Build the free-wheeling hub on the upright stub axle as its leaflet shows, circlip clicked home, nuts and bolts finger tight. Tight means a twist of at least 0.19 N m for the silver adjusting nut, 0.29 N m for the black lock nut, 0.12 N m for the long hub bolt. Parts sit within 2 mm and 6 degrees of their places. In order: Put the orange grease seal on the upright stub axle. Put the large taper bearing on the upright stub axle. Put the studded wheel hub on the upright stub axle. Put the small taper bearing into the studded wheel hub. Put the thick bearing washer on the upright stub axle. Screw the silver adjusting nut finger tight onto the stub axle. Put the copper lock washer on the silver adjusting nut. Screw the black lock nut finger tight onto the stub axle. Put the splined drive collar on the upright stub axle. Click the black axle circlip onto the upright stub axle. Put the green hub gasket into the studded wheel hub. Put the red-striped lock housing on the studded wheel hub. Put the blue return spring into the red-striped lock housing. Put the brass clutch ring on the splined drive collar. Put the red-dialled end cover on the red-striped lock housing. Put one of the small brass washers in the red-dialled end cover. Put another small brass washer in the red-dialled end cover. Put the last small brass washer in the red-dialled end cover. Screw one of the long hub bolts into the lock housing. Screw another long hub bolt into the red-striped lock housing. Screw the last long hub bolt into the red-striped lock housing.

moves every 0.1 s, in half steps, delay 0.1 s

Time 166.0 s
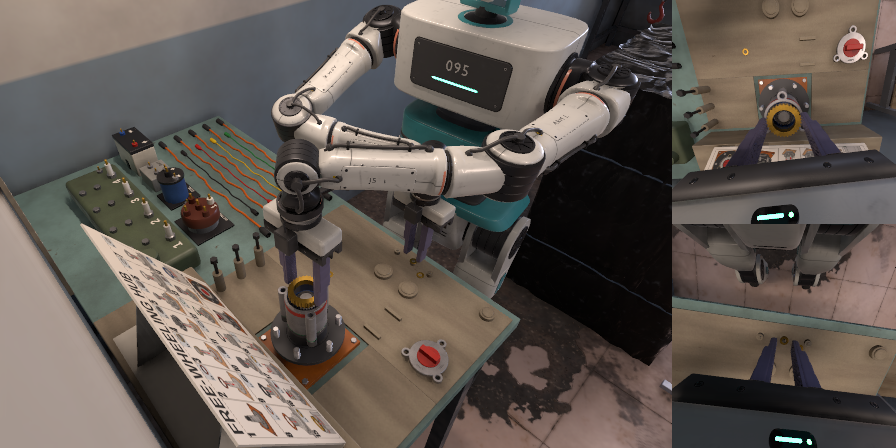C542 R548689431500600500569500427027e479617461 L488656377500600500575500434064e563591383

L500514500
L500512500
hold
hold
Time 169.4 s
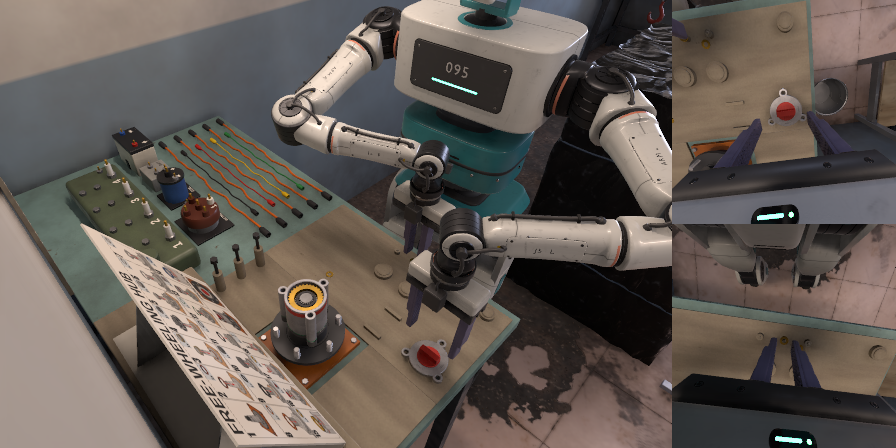C542 R548689431500600500569500427027e479618461 L547679367500600500570500428085e621602358

L504526499
L502512499
hold
hold
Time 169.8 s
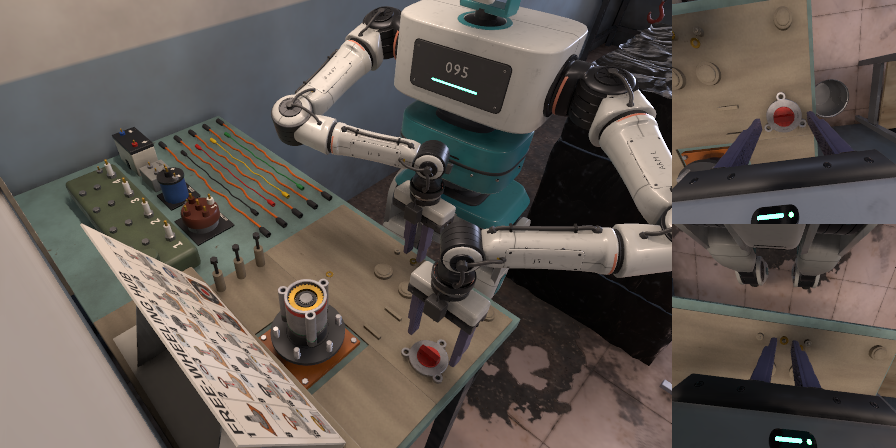C542 R548689431500600500569500427027e479618461 L548684367500600500570500429085e622604359

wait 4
L498516501
L497534499
L500542500
L502542499
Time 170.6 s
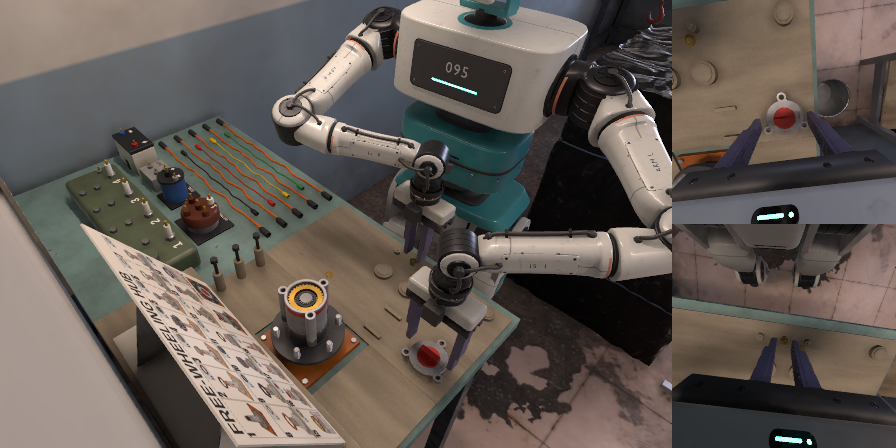C542 R548689431500600500569500427027e479618461 L548690367500600500570500429085e621607359

L500532500
L500520500
L499510498500500500500e496496501
L500504500
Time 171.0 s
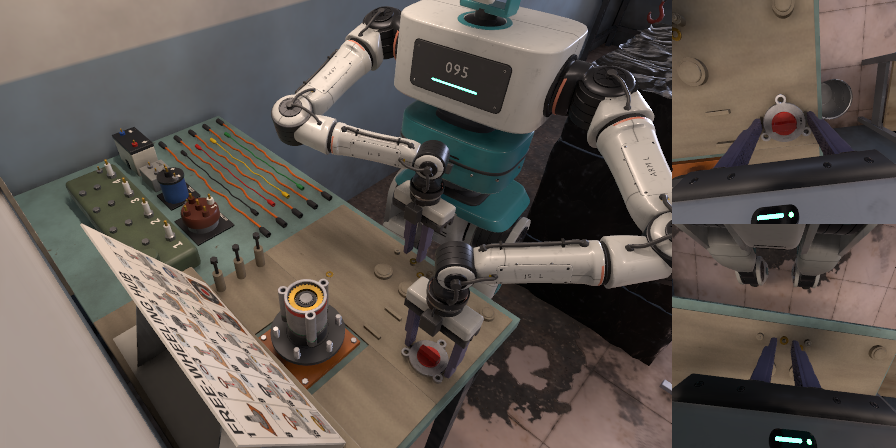C542 R548689431500600500569500427027e479617461 L548695367500600500570500429085e620609359

hold
L500500500500500500482
hold
hold
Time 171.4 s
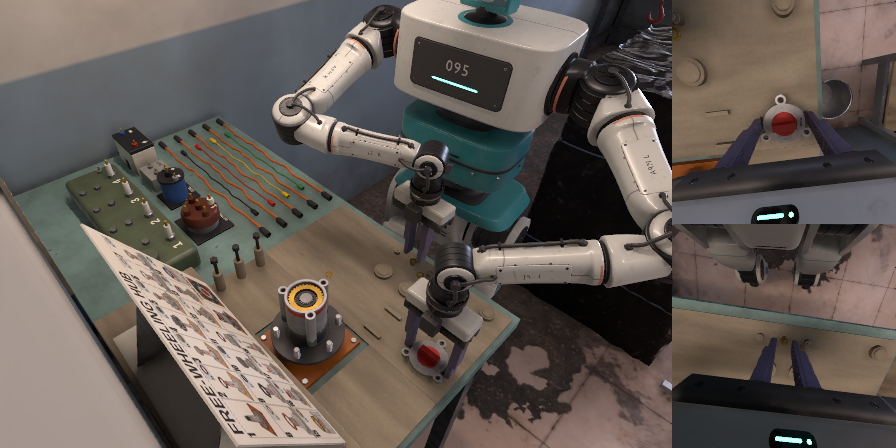C542 R548689431500600500569500427027e479617461 L548695367500600500570500428081e620608360

hold
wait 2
L500488500
L500476500
L496458501
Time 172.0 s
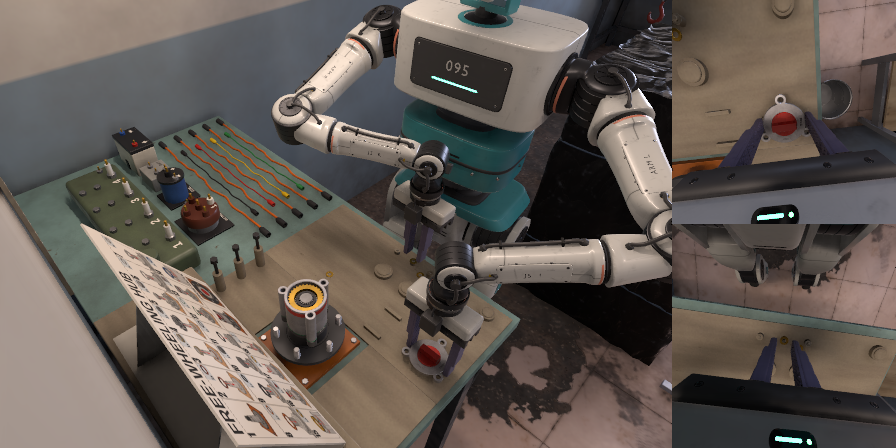C542 R548689430500600500569500427027e479617461 L548693367500600500570500429077e620607359

L492442503
L482422504
L468410505
L453410510
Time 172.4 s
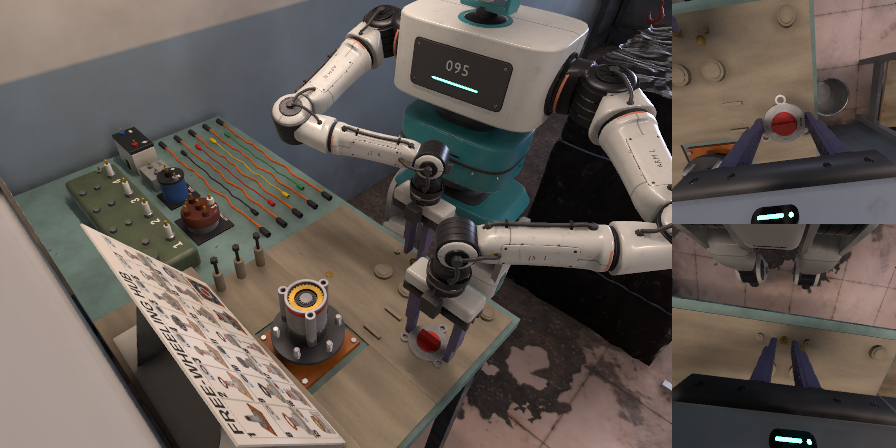C542 R548689430500600500569500427027e479617461 L545679367500600500570500429077e620604358

L441416512e441462501
L429424514500502500500e428460506
L422432514
L416442514
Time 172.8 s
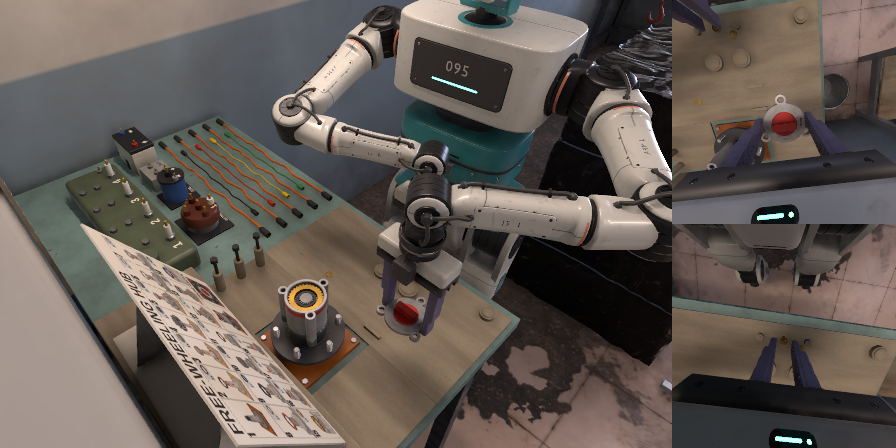C542 R548689431500600500569500427027e479618461 L529660370500600500569500428077e603594359

L410448516
L407456517
L403466518
L403476518499502503500
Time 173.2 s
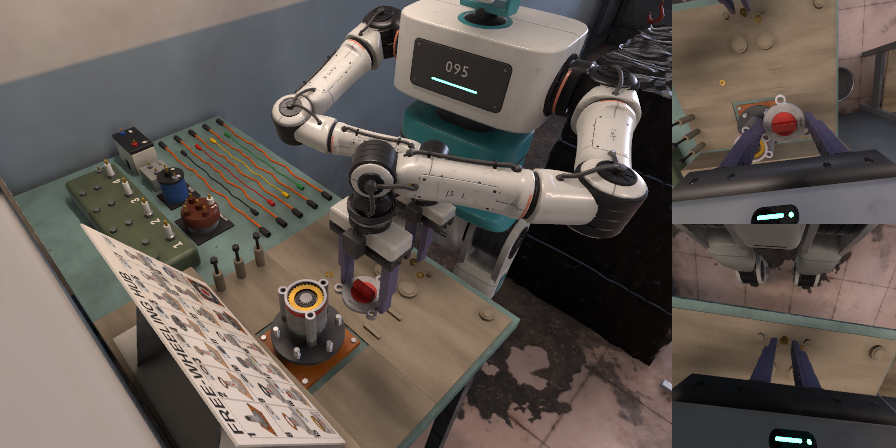C542 R548689431500600500569500427027e479617461 L509651374501600501569500428077e583590367

L405486518
L418500513
L434512510
L460520505
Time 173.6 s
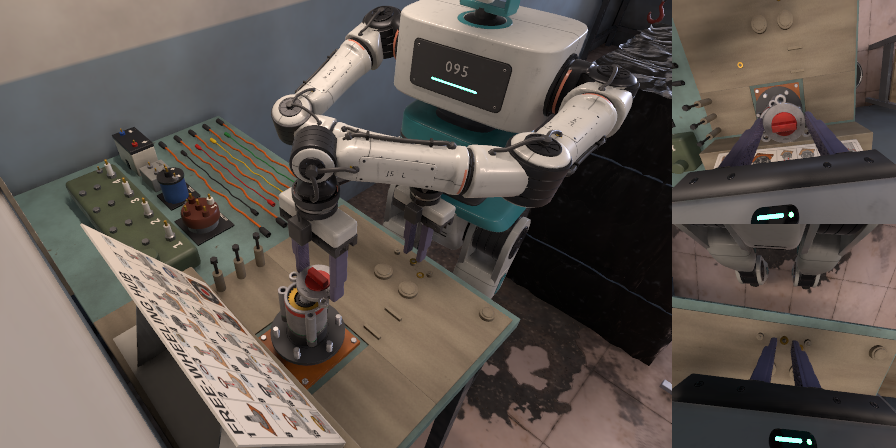C542 R548689431500600500569500427027e479617461 L491650377501600501569500427077e566589380

L481522500
L495514498
hold
hold
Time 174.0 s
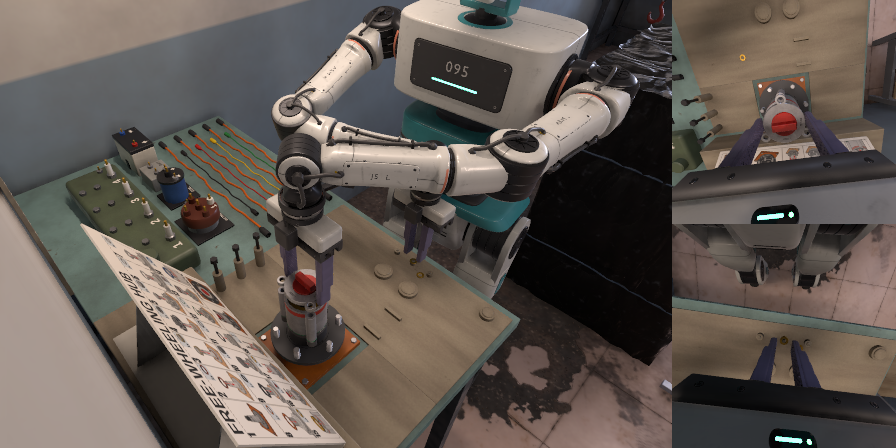C542 R548689430500600500569500427027e479617461 L488653378500600500569500427077e564590382

hold
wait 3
L498510501500498500500
L498520501e497504503
L498522501e499504503
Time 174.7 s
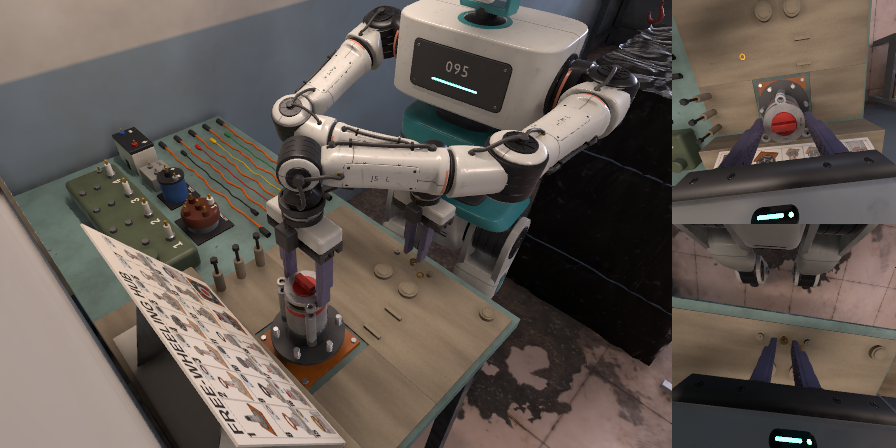C542 R548689431500600500569500427027e479617461 L488655378500600500569500428077e563591382

L500516500
L500514500
L500512500
hold
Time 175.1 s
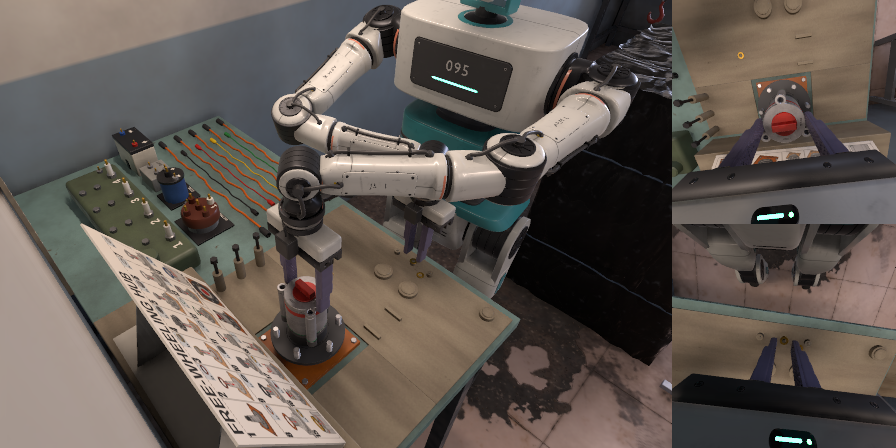C542 R548689431500600500569500427027e479617461 L488659378500600500569500428077e563592382

hold
L500498500
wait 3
R500512500 L500500500500500500514
R500528500 L500500500500500500509
R500530500
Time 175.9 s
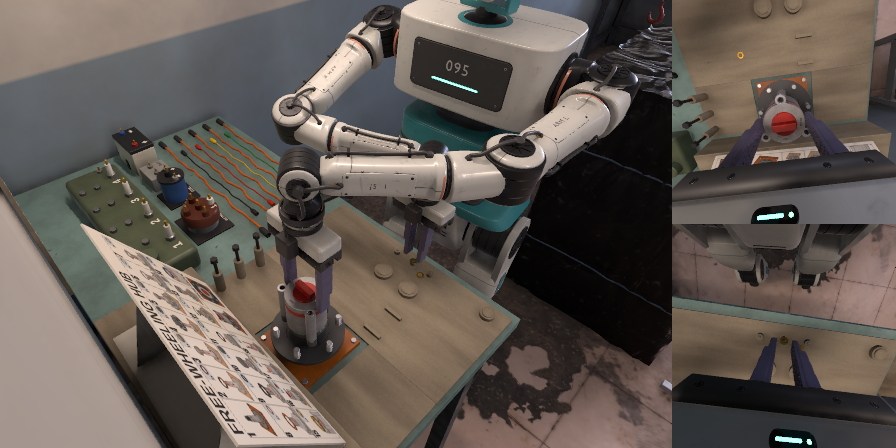C542 R548691431500600500568500427027e480619462 L488659378500600500569500428077e563592382

R500520500
R500510500
hold
hold
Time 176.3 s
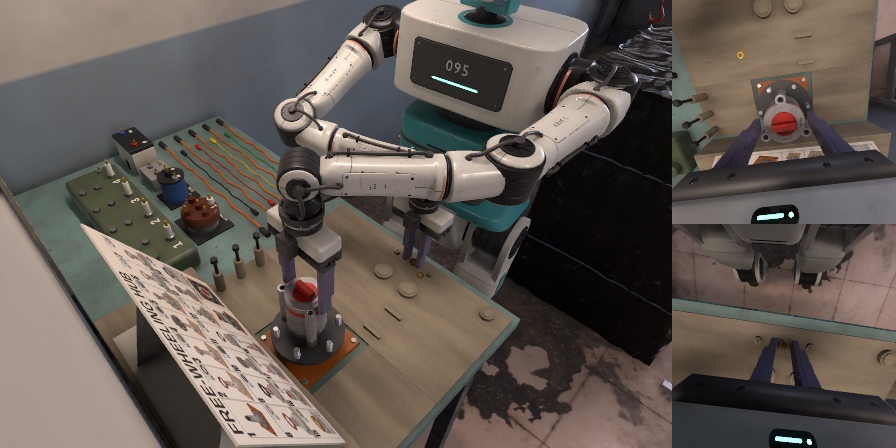C542 R548695430500600500569500427027e480620462 L488659378500600500569500428086e563592382

R500500500500500500485
hold
hold
hold
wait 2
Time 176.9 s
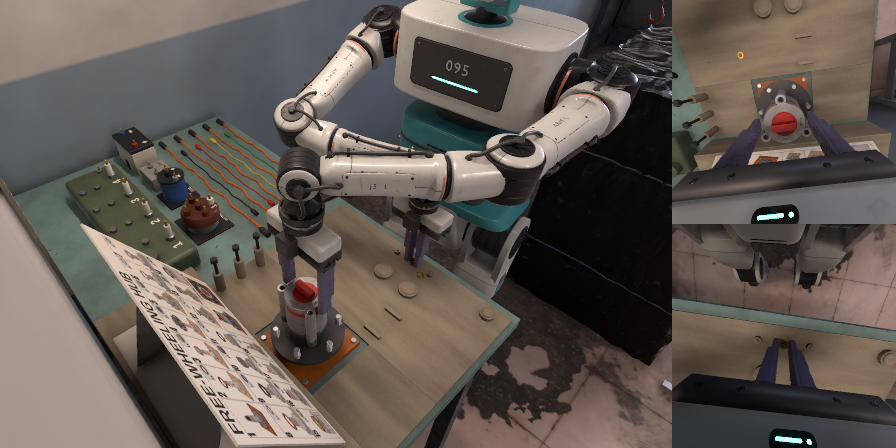C542 R548695430500600500569500427017e480620462 L488659378500600500569500428086e563592382

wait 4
L500494500
L500490500
hold
hold
hold
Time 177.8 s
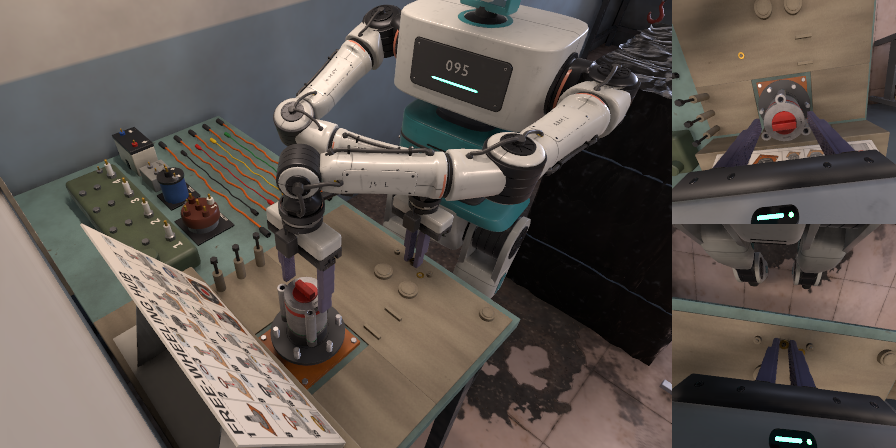C542 R548695430500600500569500427017e480620462 L488657378500600500569500428086e563592382

L500486500
L502468499
L516452497500504500500
L533448493500510500500
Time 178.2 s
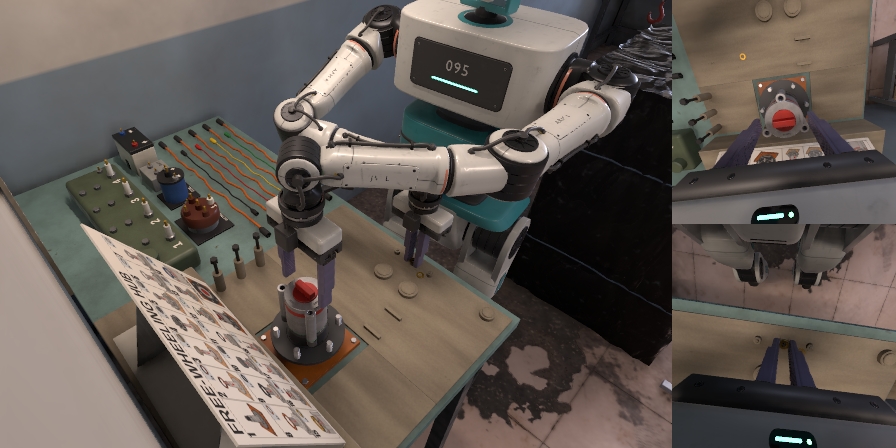C542 R548695431500600500569500427017e480620462 L490651377500600500568500427086e565589381

L563464485500516500500
R500498500 L589484482499522498460
R500488500 L602500482502524499460e598500433
R499476498 L605508485502524499460
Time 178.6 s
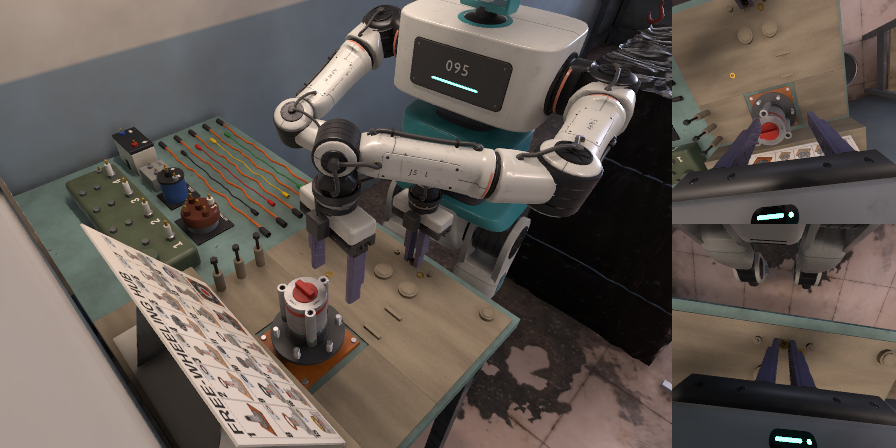C542 R548694430500600500569499427017e480620462 L507646374499600499557500418086e582587368

R494462496 L607512491501524497500
R485450486 L604518496501524497500
R465440472e483456499 L604522501501524497461
R450432458 L603524505501524497500
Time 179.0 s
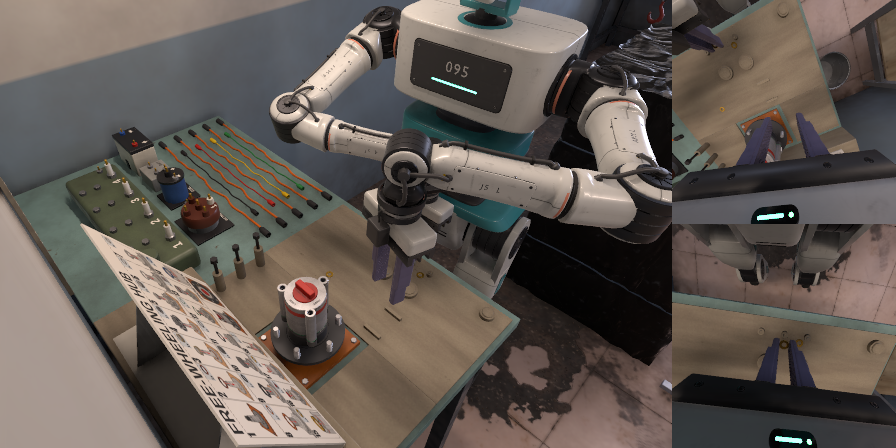C542 R544683427500600499569499427017e477614462 L529650373499600499541500409046e604590359

R440432449 L603528509501524497500
R437436445 L602530514501524497500
R435438444 L599532519501524497500
R432442443 L595536525501524497500
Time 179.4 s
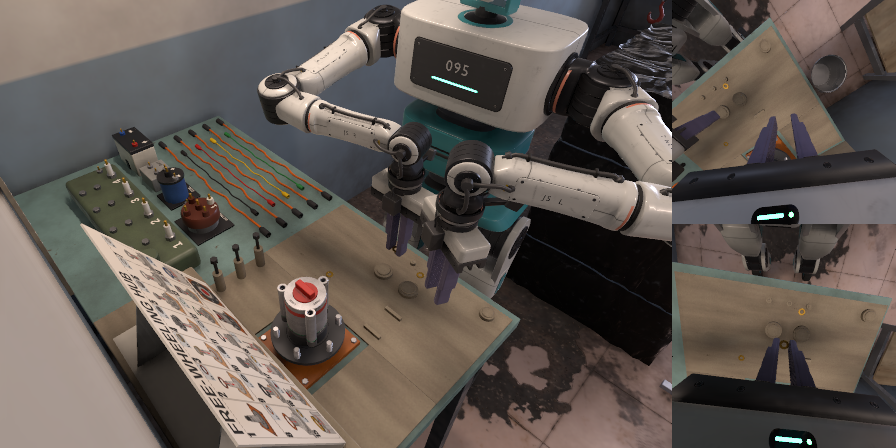C542 R531669415501600500569500427017e472604463 L551656376499600499524499403026e625593358

R431446439 L591540532503524497500
R429448440 L587544538501522497500
R429452440 L579548545501516497500
R428454438e507462489 L569550548501512497500
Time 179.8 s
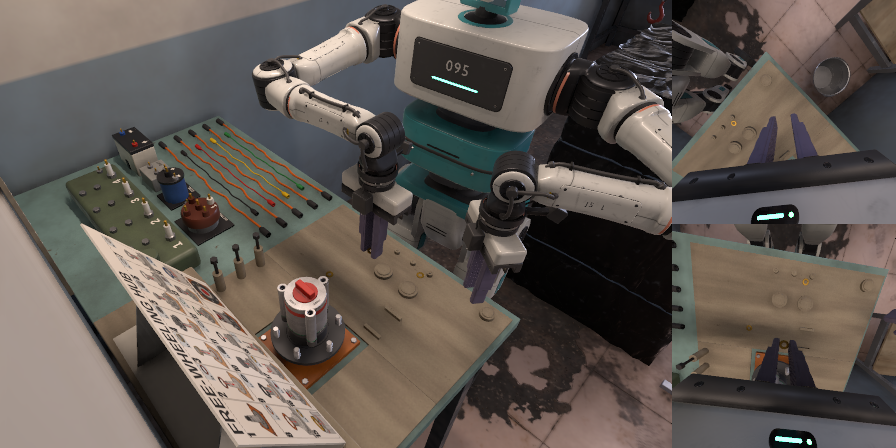C542 R515657402501600500569500427017e472597463 L570665384500600500509500400026e641597361

R427458436 L553548543
R428464438 L536544536
R435478446 L519534525
R447490455 L508524512
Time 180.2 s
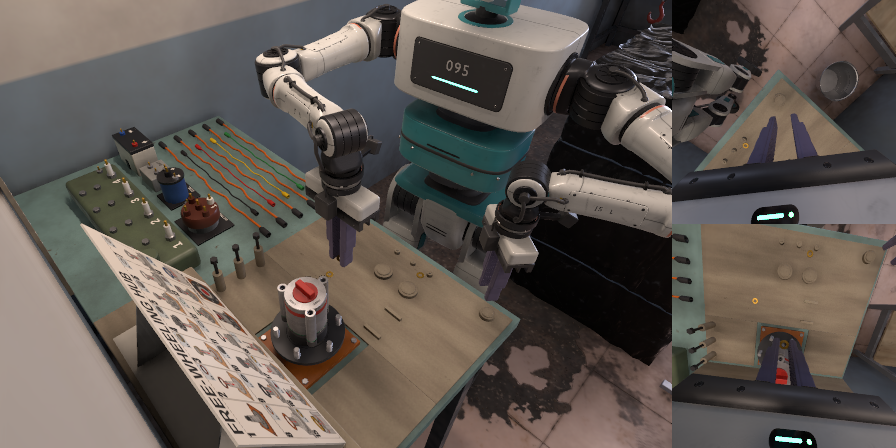C542 R500650389501600501569500427017e475591459 L578674392500600500506500400026e647601363

R466506469 L504514505
R483514482 Le502494499
R494514494
hold
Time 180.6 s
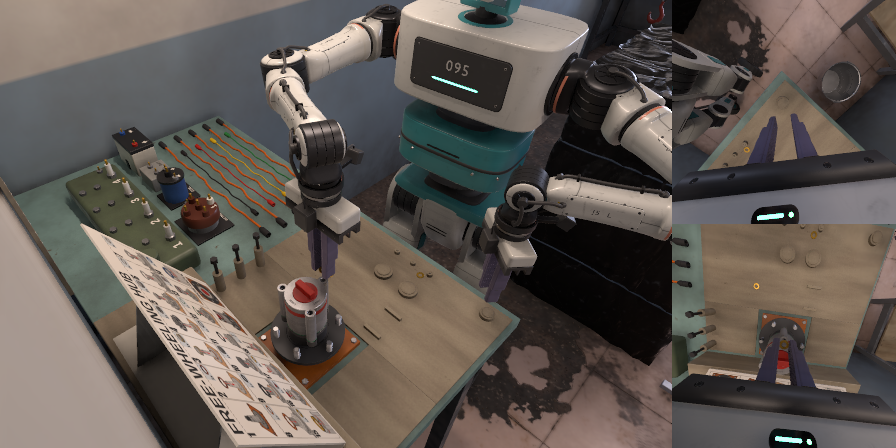C542 R495651384500600500569500427017e477592457 L579676393500600500506500400026e647601363

hold
hold
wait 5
L500504500
L499506498
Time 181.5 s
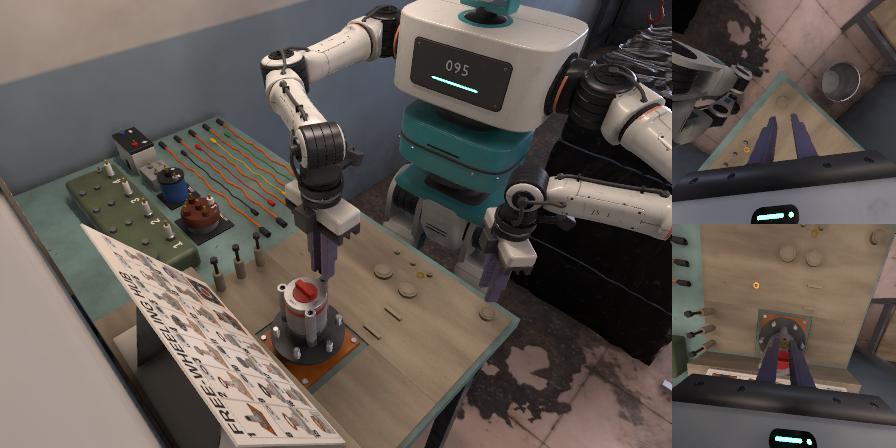C542 R496651385500600500568500427017e477592457 L579677393500600500506500400026e647601363

hold
L500500500
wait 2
R500506500
R499514498
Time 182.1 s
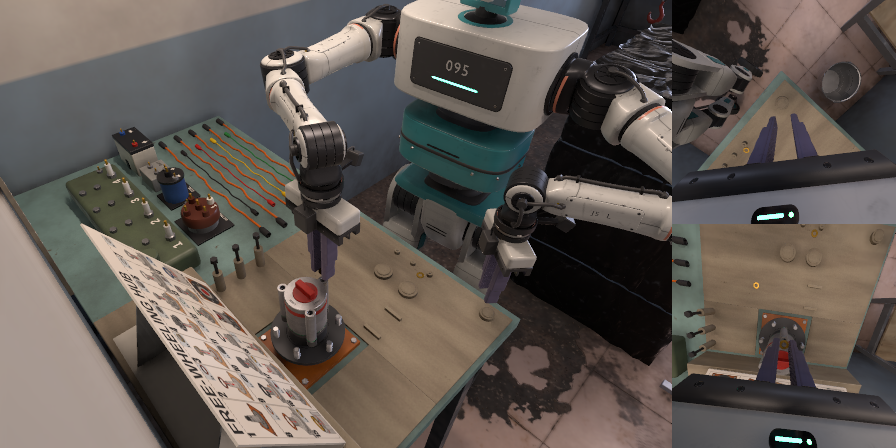C542 R496652385500600500568500427017e477592457 L579677392500600500506500400026e647601363

R499520498
R499520498
R500518500
R500514500
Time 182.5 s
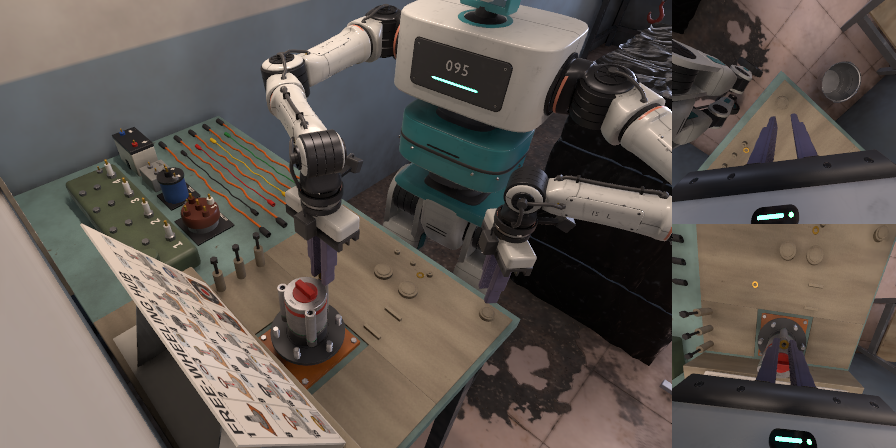C542 R495656384500600500569500427017e477594457 L579677392500600500506500400026e647601363

hold
R500502500
hold
hold
R500500500500500500514 L486498515
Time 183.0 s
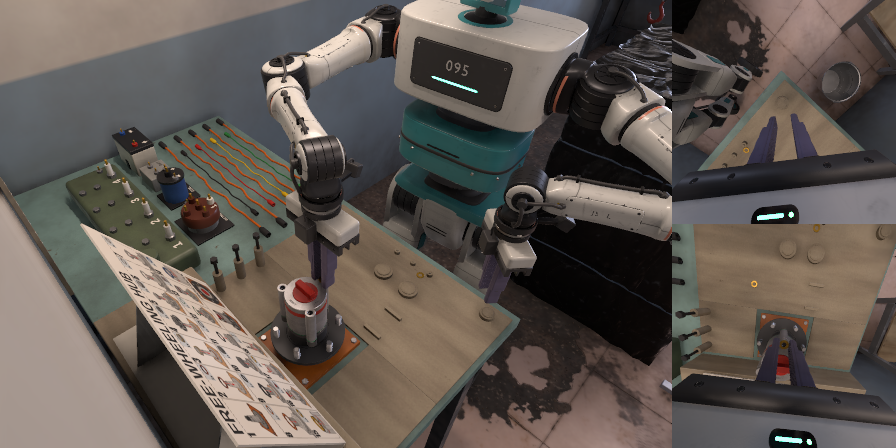C542 R495657384500600500569500427017e477595457 L579677392500600500506500400026e647601363

R500500500500500500506 L469496534
L452500550e418516482
L441508562e396522485
L435518569e384532493
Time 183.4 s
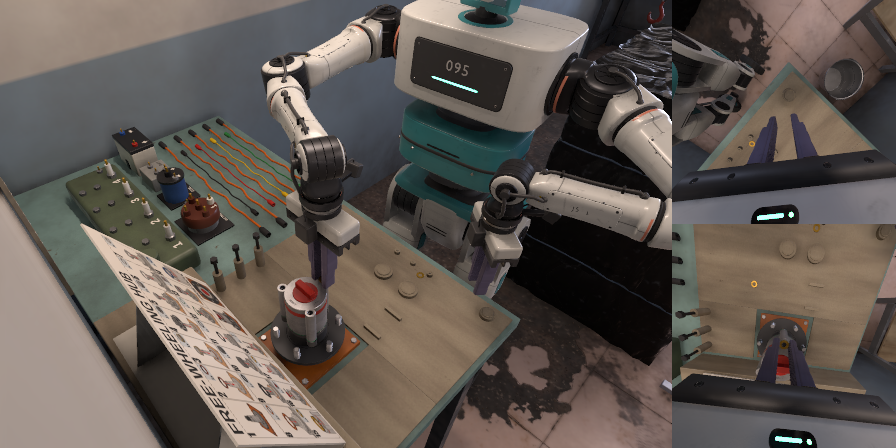C542 R495657384500600500569500427023e477595457 L571677401500600500506500400026e630605359

R500498500 L435524571e386538505
R499480504 L438530567e398538516
R500464513 L446536559
R505474545e469486532 L457540546
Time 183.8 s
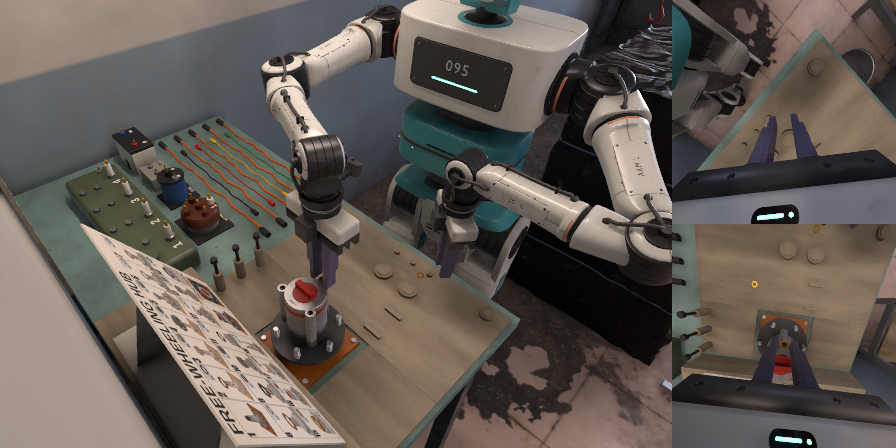C542 R495654385500600500569500427023e476593458 L557683415501600500506500400026e607613362

R507496576500500500503 L469540534
R506520591 L483532518
R506538593 L494522506
R506556585 L499512503
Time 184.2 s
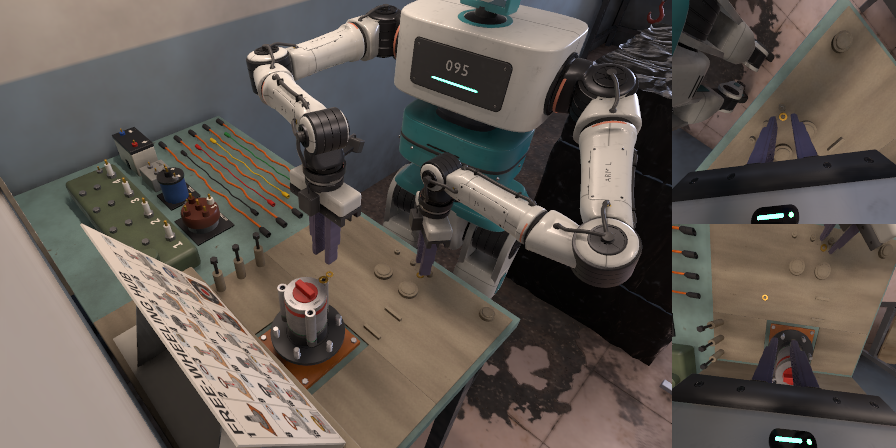C542 R496655401500600499569499427026e465596472 L551690421501600500506500400026e601618365

R507568576
R505580566
R503586554e486534541
R503588539
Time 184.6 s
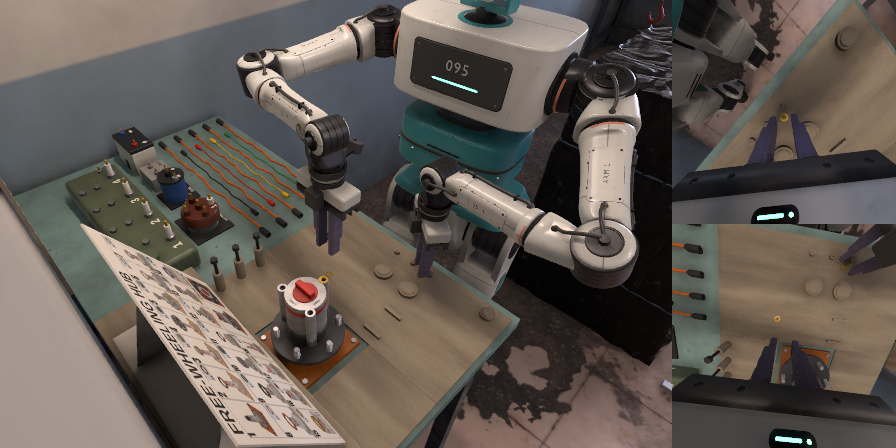C542 R498670416500600499569500427026e460604483 L551691422500600500506500400026e601619365

R503584527
R503572516
R501556508
R499538504
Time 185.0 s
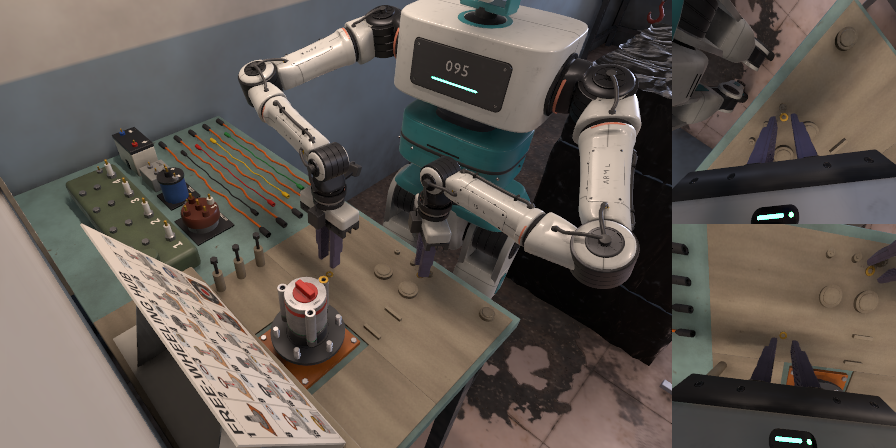C542 R498687422500600500569500427026e460611486 L551691422500600500506500400026e601619365

R498522501
R500510500
hold
hold
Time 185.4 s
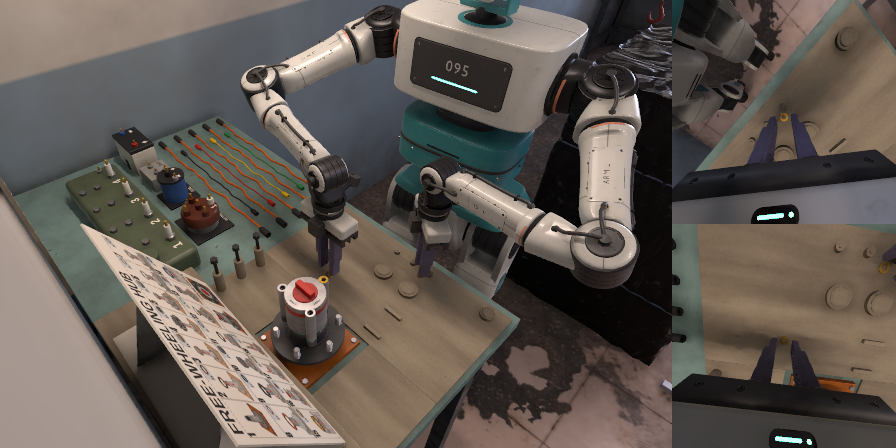C542 R498692422500600500569500427026e461613486 L551691421500600500506500400026e601619365

L500516500
L498528501
L498526501
L500518500
